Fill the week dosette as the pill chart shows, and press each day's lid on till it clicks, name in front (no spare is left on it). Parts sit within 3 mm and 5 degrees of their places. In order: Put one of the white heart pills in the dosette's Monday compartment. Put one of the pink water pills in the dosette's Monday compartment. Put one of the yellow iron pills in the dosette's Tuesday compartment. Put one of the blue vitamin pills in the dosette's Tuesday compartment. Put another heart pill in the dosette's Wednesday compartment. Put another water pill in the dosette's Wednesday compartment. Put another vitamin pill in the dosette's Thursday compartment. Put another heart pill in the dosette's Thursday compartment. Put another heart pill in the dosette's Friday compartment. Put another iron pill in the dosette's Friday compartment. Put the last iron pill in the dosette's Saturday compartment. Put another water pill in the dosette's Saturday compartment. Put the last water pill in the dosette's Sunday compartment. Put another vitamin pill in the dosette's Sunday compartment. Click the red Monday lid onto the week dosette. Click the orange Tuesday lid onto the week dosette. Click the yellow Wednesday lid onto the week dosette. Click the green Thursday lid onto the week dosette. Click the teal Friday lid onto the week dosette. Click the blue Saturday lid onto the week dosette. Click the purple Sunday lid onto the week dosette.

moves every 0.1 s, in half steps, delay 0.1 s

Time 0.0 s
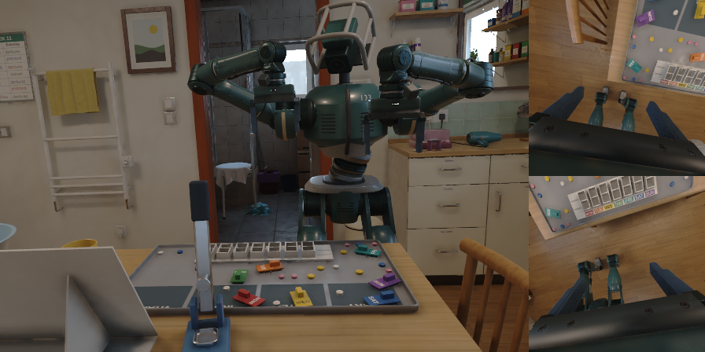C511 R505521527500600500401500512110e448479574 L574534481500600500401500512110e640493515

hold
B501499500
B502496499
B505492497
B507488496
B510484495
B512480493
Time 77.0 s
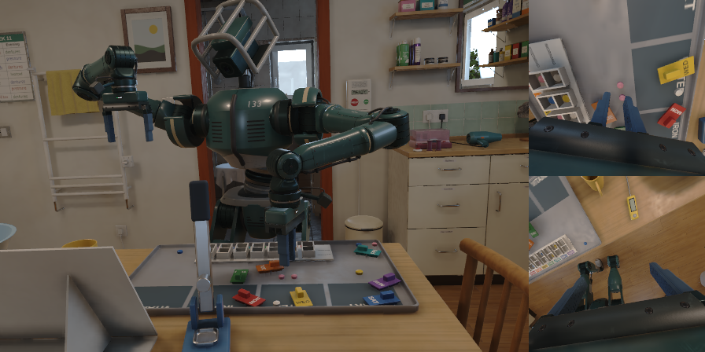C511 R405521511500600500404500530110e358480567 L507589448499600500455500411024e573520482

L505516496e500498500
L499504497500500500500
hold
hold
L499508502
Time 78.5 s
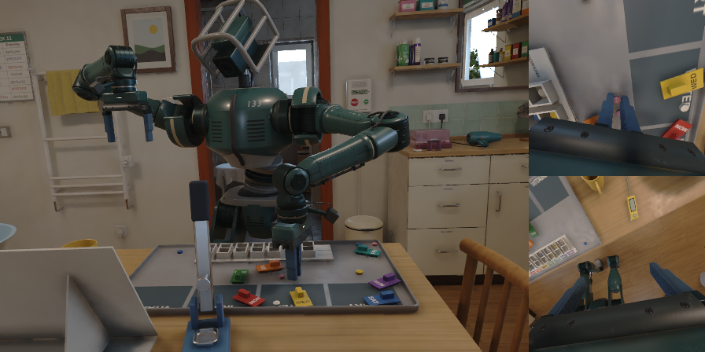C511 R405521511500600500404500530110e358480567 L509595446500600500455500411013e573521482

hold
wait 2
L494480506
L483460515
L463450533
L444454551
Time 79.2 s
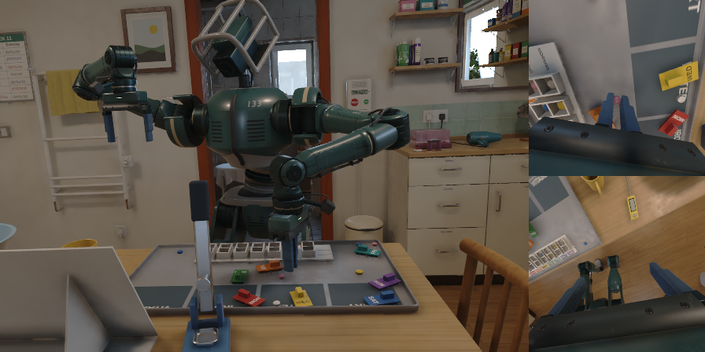C511 R405521511500600500404500530110e358480567 L505588450499600500455500411012e573519481

L430466564
L424478569
L422486573
L422494573e435498478
L422504573e427500480
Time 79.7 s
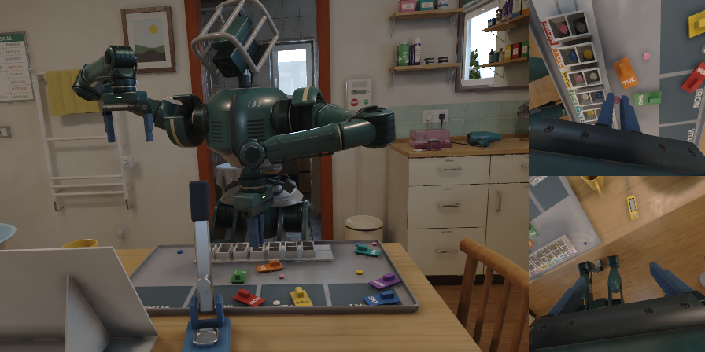C511 R405521511500600500404500530110e358479567 L485582468500600500455500411012e559518475

L424510569
L432518561
L449524547
L468526529
L485522514
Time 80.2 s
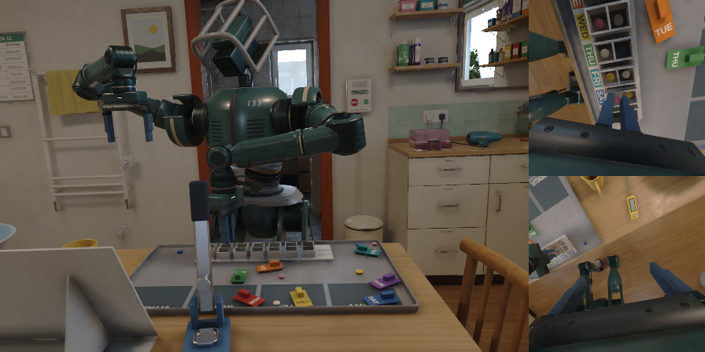C511 R405522511500600500404500530110e358479567 L469587482500600500455500411012e543521472

hold
L499504502
hold
hold
L500500500500500500512
hold
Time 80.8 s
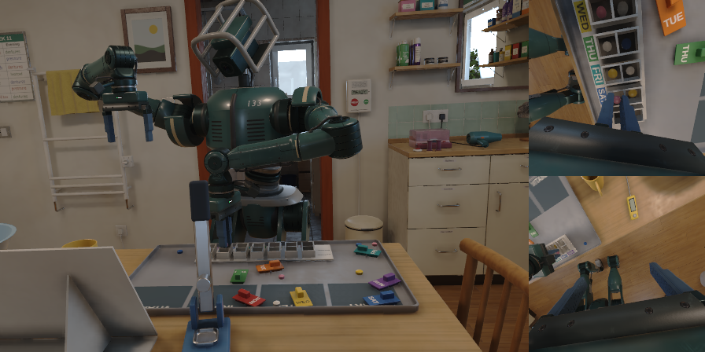C511 R405521511500600500404500530110e358479567 L468589483500600500455500411016e542522472

hold
hold
hold
hold
L500498500500486500476
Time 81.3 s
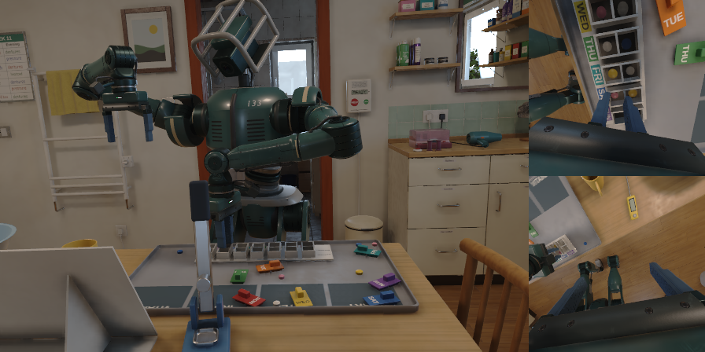C511 R405521511500600500404500530110e358479567 L468589483500600500455500411024e542522472

L500498500500470500500
L502500501500452500500
L501500503500444500500
L501500503500460500500
L502500501500484500500
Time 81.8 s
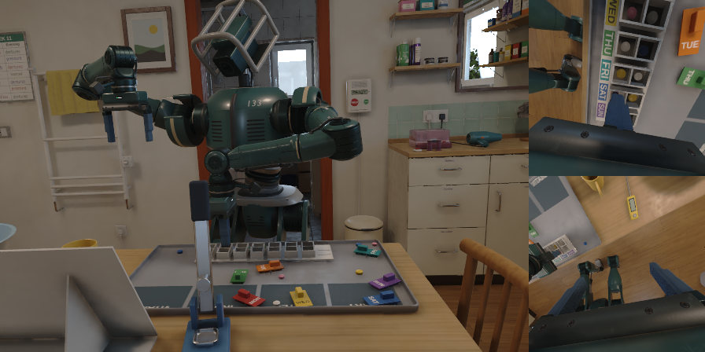C511 R405521511500600500404500530110e358479567 L468589484500600501492500400000e542524473

L500500500
hold
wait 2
L500502500
L500506500
L500514500
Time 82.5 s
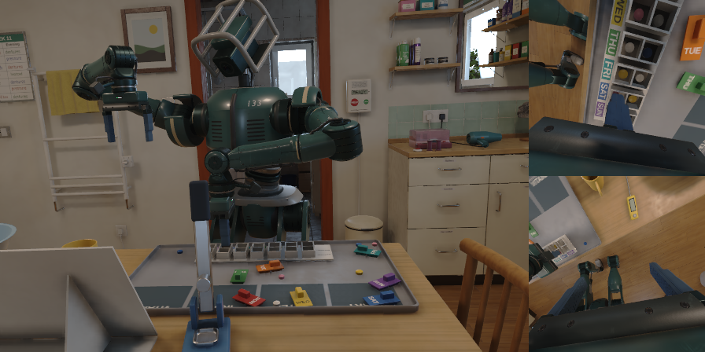C511 R405521511500600500404500530110e358479567 L468589484500600501493501400000e542524473

L500518500
L500514500
L500508500
hold
hold
L499504497
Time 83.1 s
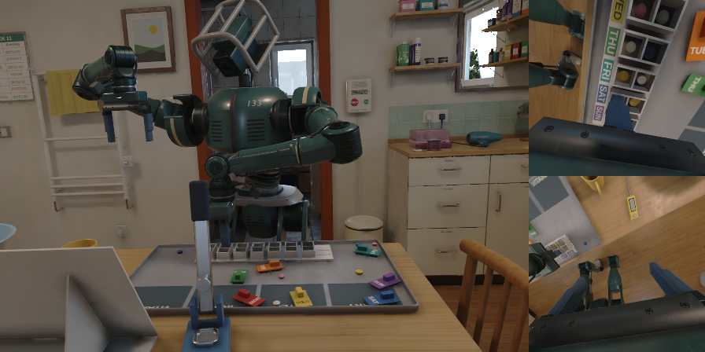C511 R405521511500600500404500530110e358479567 L468592484500600500493500400000e542526473

L497504493
hold
L499502497
L501500498
L502494501
L502486501
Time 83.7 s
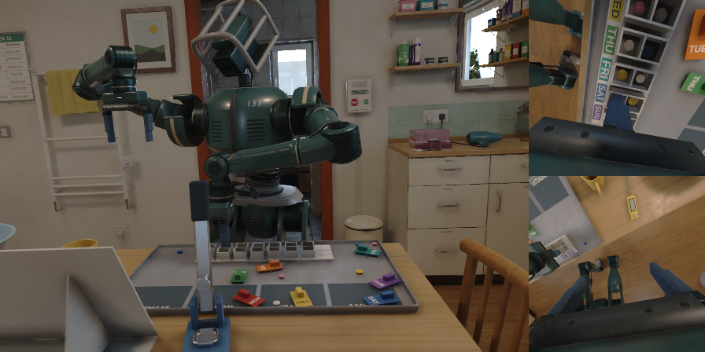C511 R405522511500600500404500530110e358479567 L468592483500600501493501400000e542526473

L502480501499500502524
L500486500
L500494500
hold
hold
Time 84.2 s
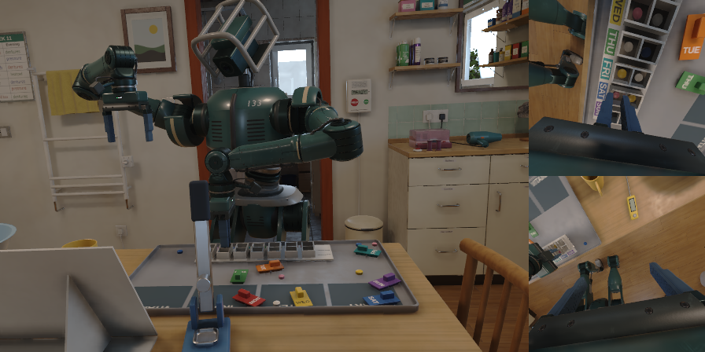C511 R405521511500600500404500530110e358479567 L468589483499600500493500400023e543524473

hold
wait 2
L511484488500502500500
L526470472500508500500
L546470449500514500500
L564478430501518498500
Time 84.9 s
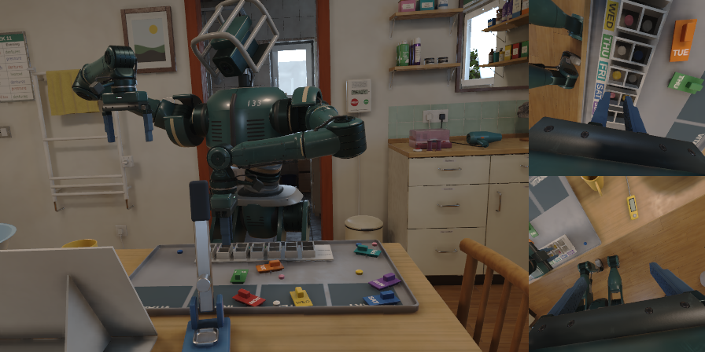C511 R405521511500600500404500530110e358479567 L472585479499600500489500401024e549521473

L575488418501522498500
L578498413500526500500
L579510411500526500500
L576520416500526500500
L564532430498524499500
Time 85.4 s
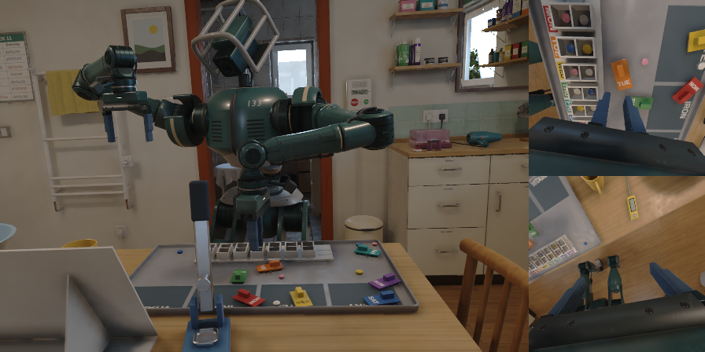C511 R405521511500600500404500530110e358479567 L493584456499600501467500406024e566519478

L550538447498520499500
L529534469498512499500
L512526486
L502516497500502500500
Le497496498
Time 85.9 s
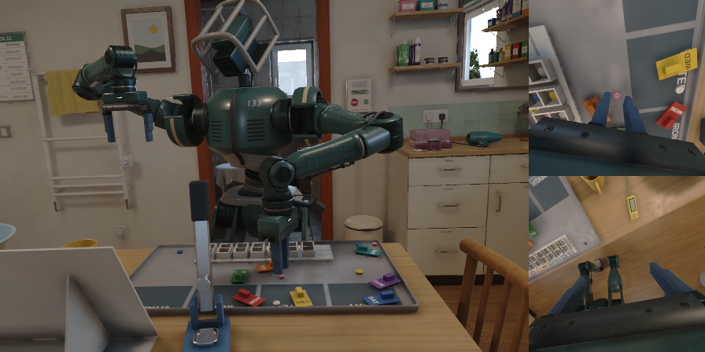C511 R405521511500600500404500530110e358479567 L502592446500600500456500410024e569522479

hold
hold
hold
hold
L499508502
L499516502500500500497
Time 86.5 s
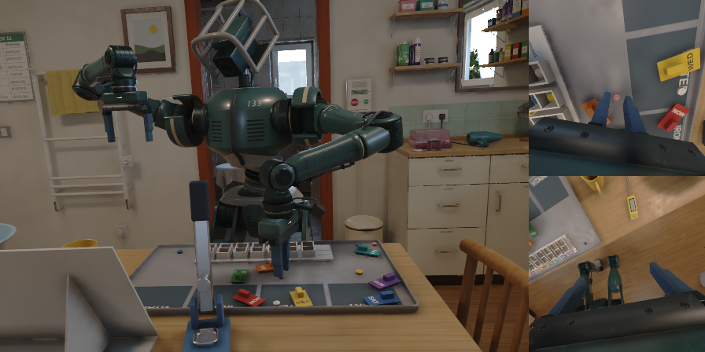C511 R405521511500600500404500530110e358479567 L502592446500600500456500410024e568521479

L500516500
hold
L500502500500500500497
hold
L500500500500500500497
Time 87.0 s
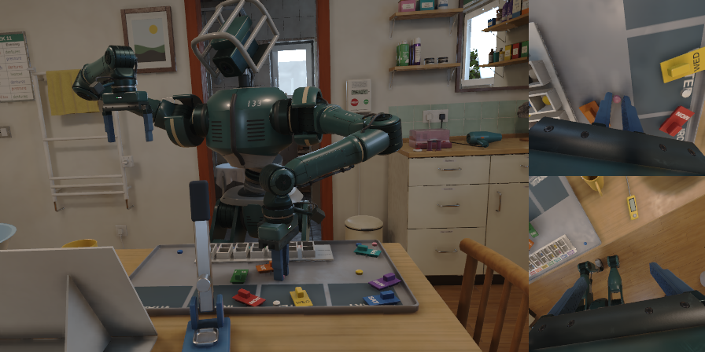C511 R405521511500600500404500530110e358479567 L502595447500600500455500410018e568522479

hold
L502500501500500500497
hold
L500500500500500500497
hold
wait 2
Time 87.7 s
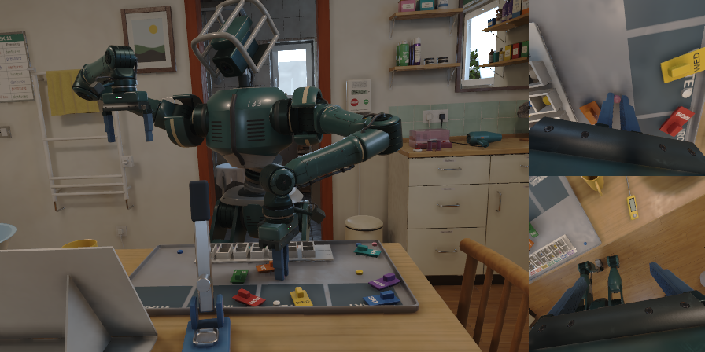C511 R405521511500600500404500530110e358479567 L502595447500600500455500410012e568522479

hold
L492480504
L482460512
L459452528
L439456541
L424466552
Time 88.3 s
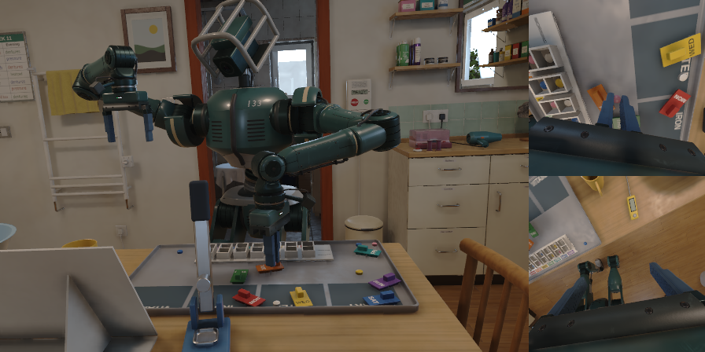C511 R405521511500600500404500530110e358479567 L494586452500600500455500410012e564519477

L418476558
L415486558
L412494559e426498484
L412504559e424500487
L416510557
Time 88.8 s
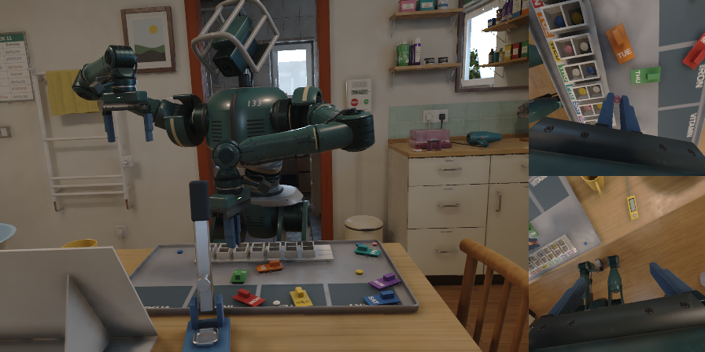C511 R405522511500600500404500530110e358479567 L470583468500600500455500410012e545519472

L428518550
L443524538
L464526524
L483520510
L495512504
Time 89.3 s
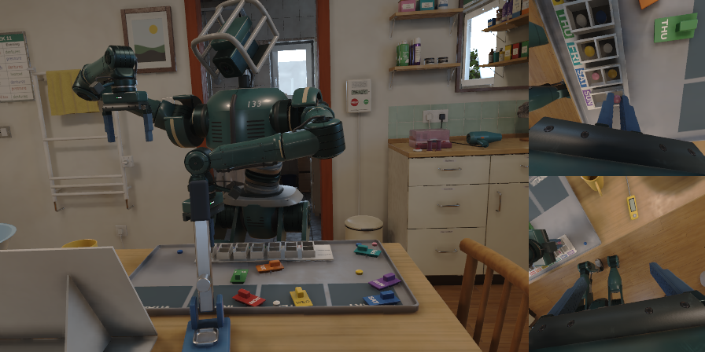C511 R405521511500600500404500530110e358480567 L457588477500600501455501410012e532523472

hold
hold
hold
L500500500499500502512
hold
L500500500500500500500
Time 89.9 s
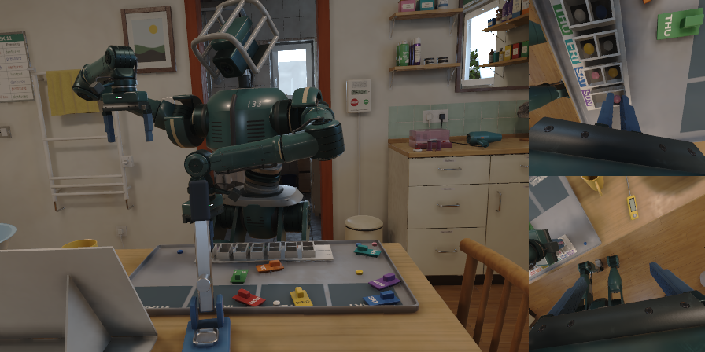C511 R405521511500600500404500530110e358480567 L457589477499600500455500410022e532523472

hold
hold
hold
L501500498500486500476
L501500498500470500500
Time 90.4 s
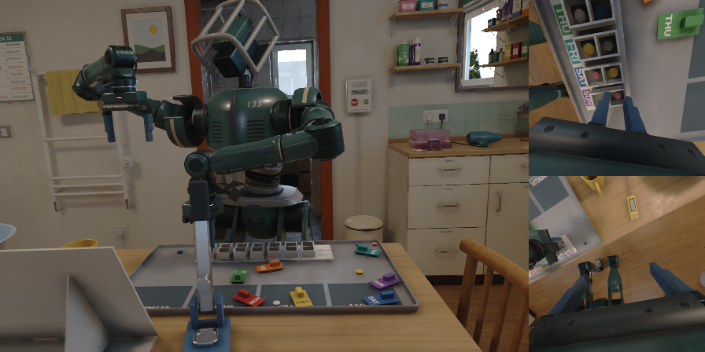C511 R405521511500600500404500530110e358480567 L457589477499600500459500409024e532523472

L498498499500454500500
L498498499500444500500
L500500500500460500500
L500500500500484500500
L500500500500496500500
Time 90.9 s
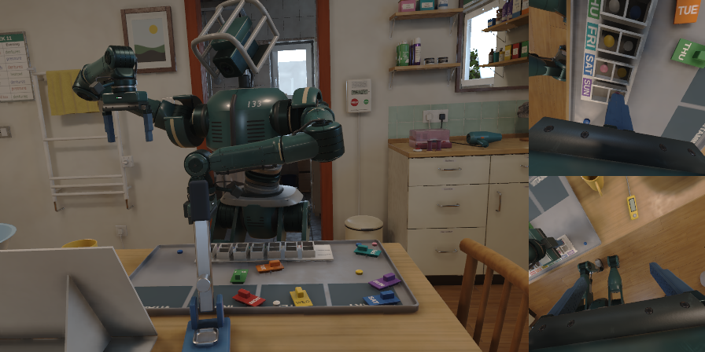C511 R405521511500600500404500530110e358480567 L457589477499600500493500400000e532524472

hold
hold
L500502500
L500506500
L500514500
L500518500
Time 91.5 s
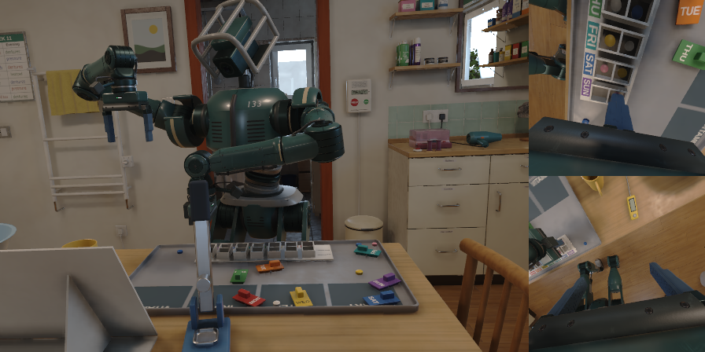C511 R405521511500600500404500530110e358480567 L457590476499600500493500400000e532524472

L500514500
L500508500
hold
hold
L502502501
L505502503
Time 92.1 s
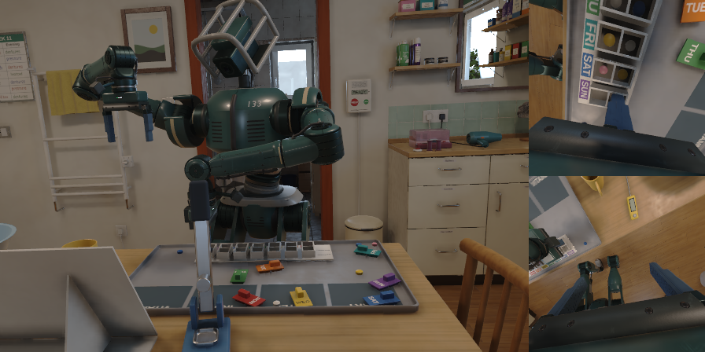C511 R405522511500600500404500530110e358480567 L457592477499600500493500400000e532526473

hold
hold
L500498500
L498494499
L498484499
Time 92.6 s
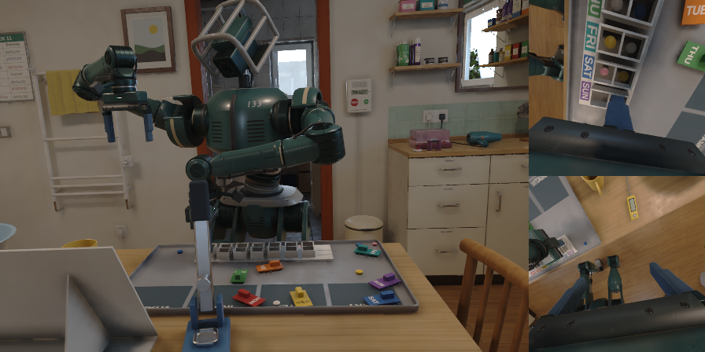C511 R405522511500600500404500530110e358480567 L457591477499600500493500400000e532525473

L498480499500500500524
L500486500
hold
hold
hold
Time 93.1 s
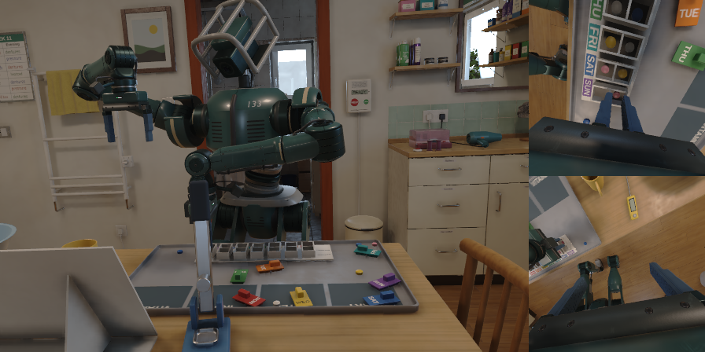C511 R405521511500600500404500530110e358480567 L457589477499600500493500400024e532524472

hold
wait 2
L486482510500510500500
L467468524500522500500
L439474541500538500500
L419494556500550500500
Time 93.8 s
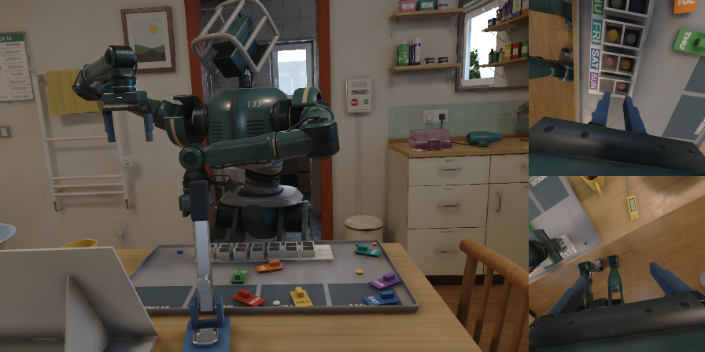C511 R405521511500600500404500530110e358480567 L452584480499600500482500402024e529522472

L424520555500552500500
L442540543500548500500
L467540524500532500500
L486530510499516502500
L496516502499506502500
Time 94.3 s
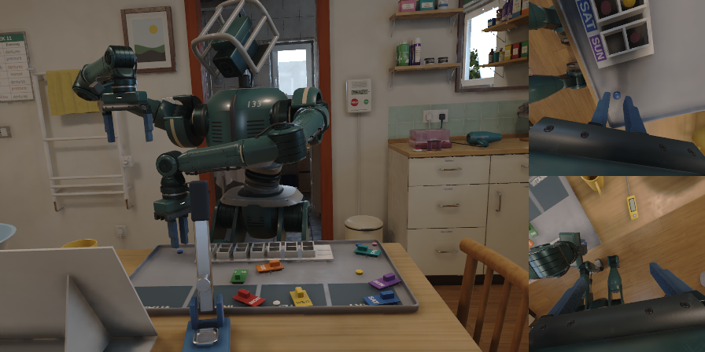C511 R405521511500600500404500530110e358480567 L437592491500600500445500417024e510526477

hold
hold
L500510500
L501518498500500500497
L500514500
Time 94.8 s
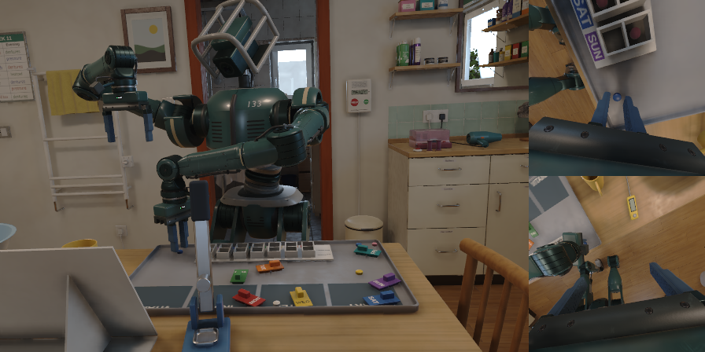C511 R405521511500600500404500530110e358480567 L437594491500600500444500417023e510527477

L500506500500500500497
hold
hold
L500500500500500500497
hold
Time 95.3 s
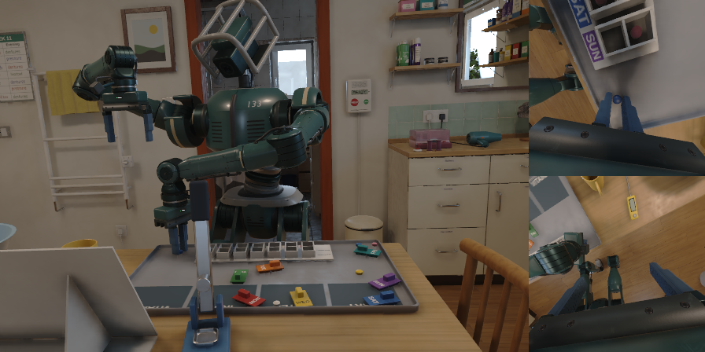C511 R405521511500600500404500530110e358480567 L437595491500600500444500417015e510528477

L500500500500500500497
hold
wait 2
L507476497
L519452493
L548444482
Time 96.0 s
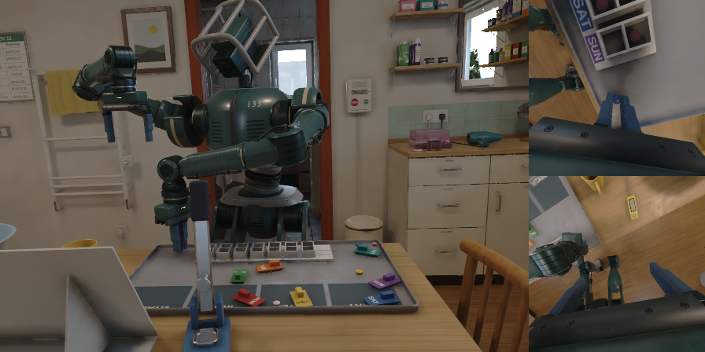C511 R405522511500600500404500530110e358480567 L438590490499600500444500417014e512525476

L577454475
L582482471
L572510476
L547524484
L522524493
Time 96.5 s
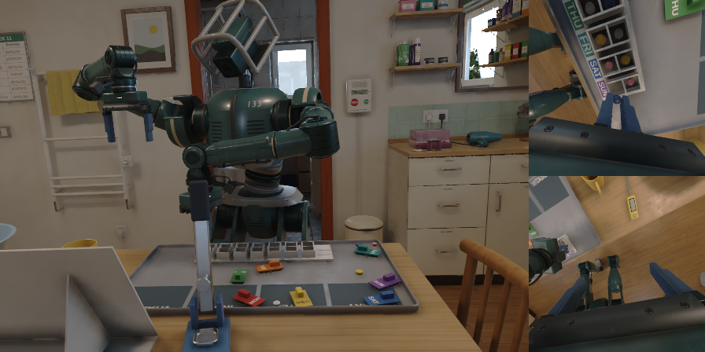C511 R405521511500600500404500530110e358480567 L457587484499600500444499417014e531522472

L508516498
L503506499
hold
hold
L500500500500500500510
hold
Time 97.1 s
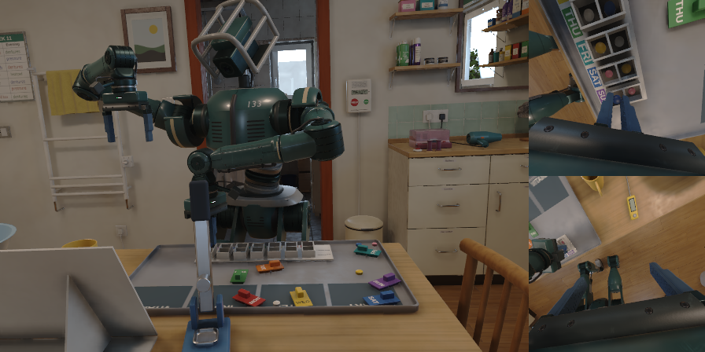C511 R405521511500600500404500530110e358480567 L458589484500600500444500417014e532523472

hold
hold
hold
hold
L500500500500490500476
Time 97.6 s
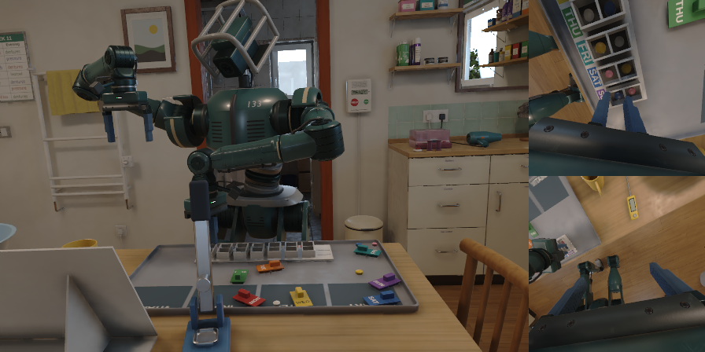C511 R405521511500600500404500530110e358480567 L458589484499600500444500417024e532523472

L498500499500476500500
L498500499500458500500
L500500500500444500500
L500498500500444500500
L500498500500452500500
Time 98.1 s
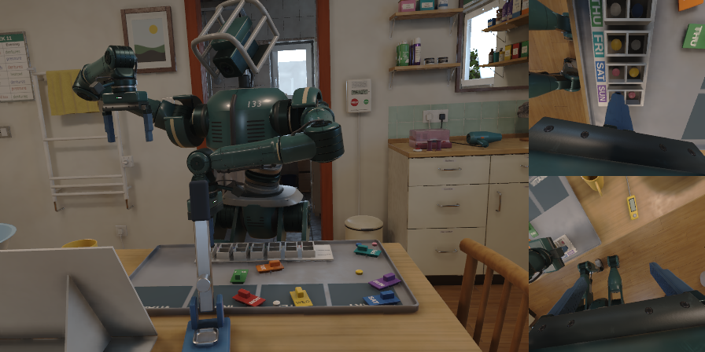C511 R405521511500600500404500530110e358480567 L458589484500600500480500402000e532525473

L500500500500472500500
L500502500500490500500
hold
L500500500
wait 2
L500502500
L500506500
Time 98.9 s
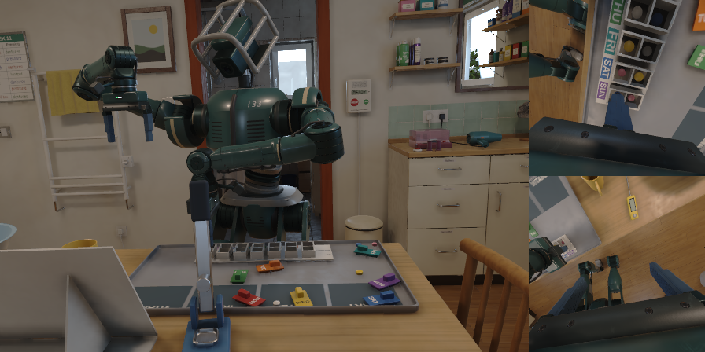C511 R405521511500600500404500530110e358480567 L458589484500600500493500400000e532525473

L500514500
L500518500
L500514500
L500508500
hold
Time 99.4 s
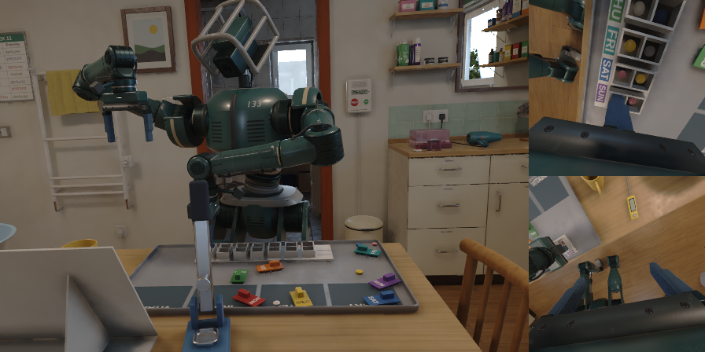C511 R405521511500600500404500530110e358480567 L458592484500600500493500400000e532527473

hold
L502504501
L503504502
hold
L503502502
L502500501
L500494500
L498486499
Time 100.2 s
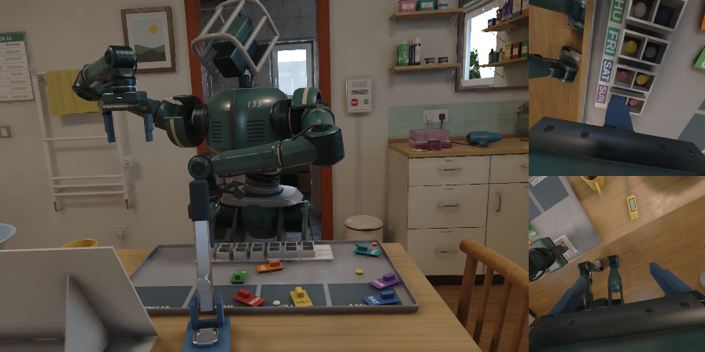C511 R405522511500600500404500530110e358480567 L458591484500600500493500400000e532526473

L498480499500500500524
L500484500
hold
hold
hold
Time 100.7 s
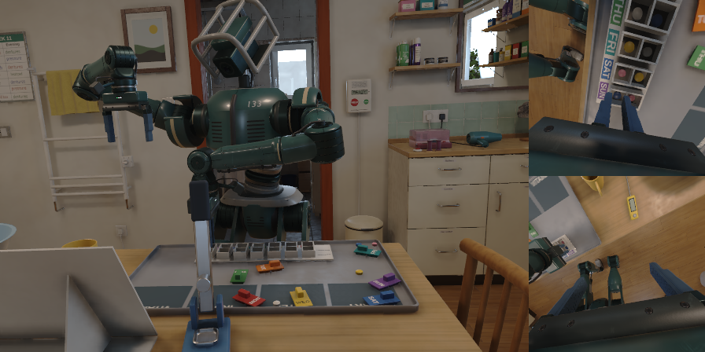C511 R405521511500600500404500530110e358480567 L458588484500600500493500400024e532525473

hold
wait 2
L507486483500504500500
L516470462501510498500
L528466434499518497500
L536474411499524497500
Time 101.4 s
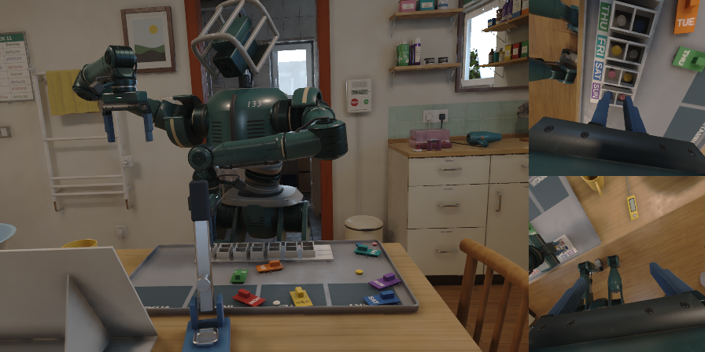C511 R405521511500600500404500530110e358480567 L460584479501600500487500401024e534523472

L542484395499530497500
L544490392498534496500
L547496392499534494500
L547502392499534494500
L546508389496534495500
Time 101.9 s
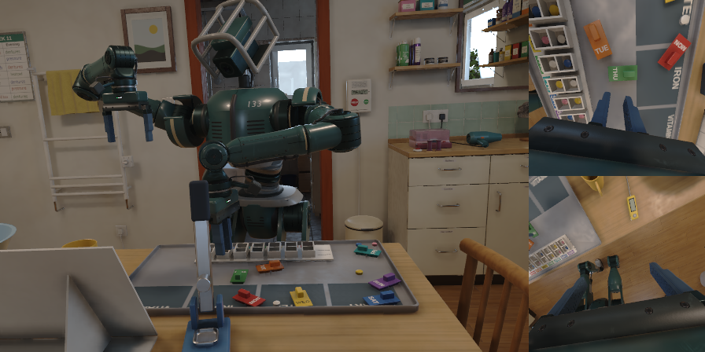C511 R405521511500600500404500530110e358480567 L473581447504600499457501410024e542519472

L544514392495534497500
L538520408497532498500
L530526426497526498500
L519528455497516498500
L508524477497508498500
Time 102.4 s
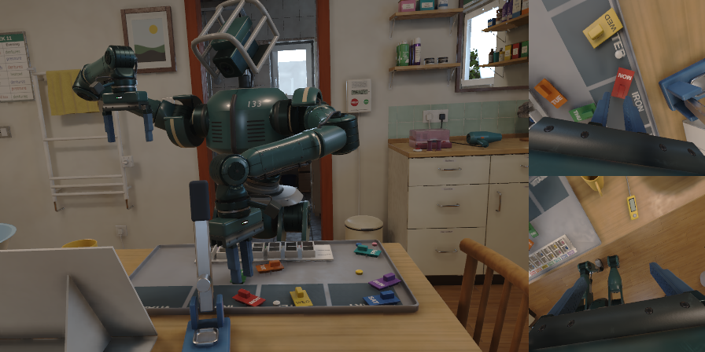C511 R405521511500600500404500530110e358480567 L483587425506600495436500423024e540521472

L501512491498504499500
hold
hold
L499516502
L499528502
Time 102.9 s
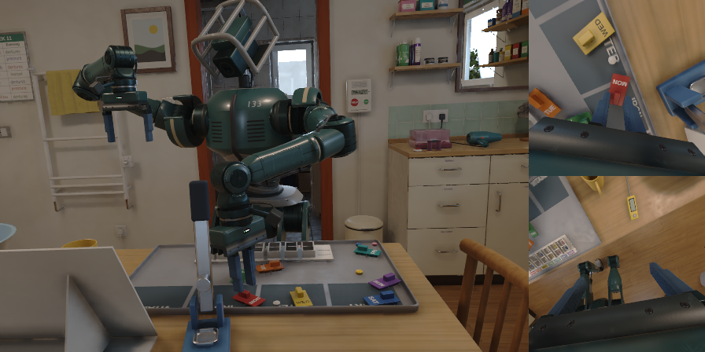C511 R405521511500600500404500530110e358480567 L483590424506600495435500424024e539522472

L499526502
L500512500
hold
hold
L500500500500500500476
hold
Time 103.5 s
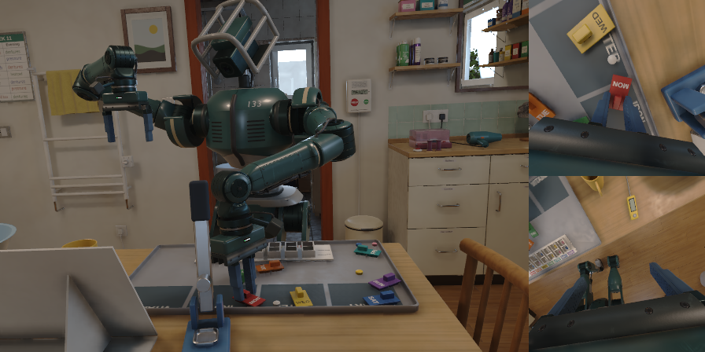C511 R405521511500600500404500530110e358480567 L483593424506600495435500424024e538524472

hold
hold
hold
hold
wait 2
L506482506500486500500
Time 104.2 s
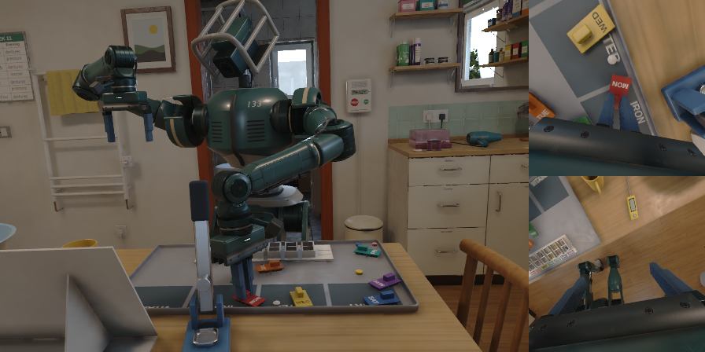C511 R405521511500600500404500530110e358480567 L483593424506600495435500424011e538524472

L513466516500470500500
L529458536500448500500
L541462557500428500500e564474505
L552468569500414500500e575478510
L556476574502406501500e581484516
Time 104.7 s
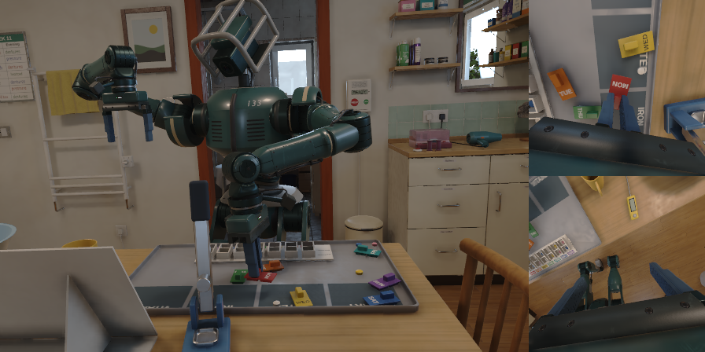C511 R405521511500600500404500530110e358479567 L492584436508600498483499401012e552518474

L558486578502402501500
L558488578503402499500
L560494579503400499500
L560498579503400499500
L560504579502400501500
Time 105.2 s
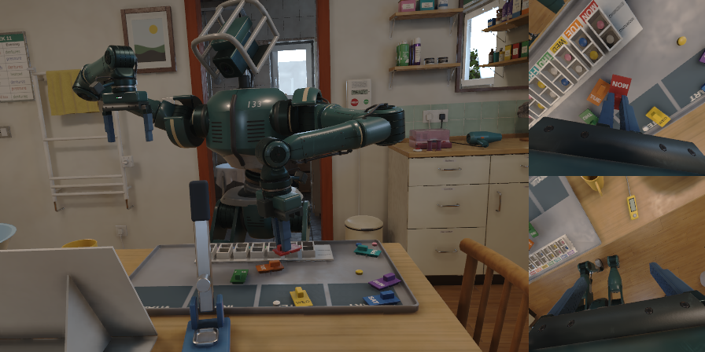C511 R405521511500600500404500530110e358480567 L508581457506600506569500427011e574518482

L558508575500404500500
L552512566501416498500
L541516554503430499500
L525518534502454501500
L512516518500476500500
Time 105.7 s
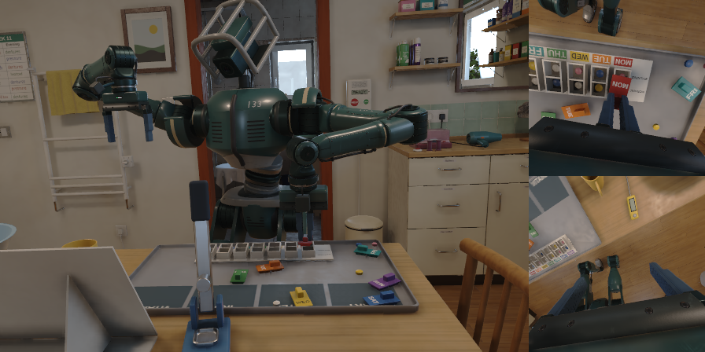C511 R405521511500600500404500530110e358480567 L519584473500600508599501489011e590519493

L504510508501490498500
hold
hold
hold
L501510498e498498499
L501520498e497500498
